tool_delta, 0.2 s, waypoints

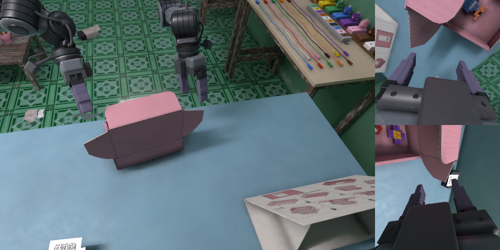R -247 503 431, 30 71 -63, 44 -69 -57, 57. L 52 545 545, 18 91 -38, -55 41 72, 86. Base. Camera 748, 5 79 61, 100 -6 0

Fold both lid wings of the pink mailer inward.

R457515519512502493500 L491474477503501518498 B500500500
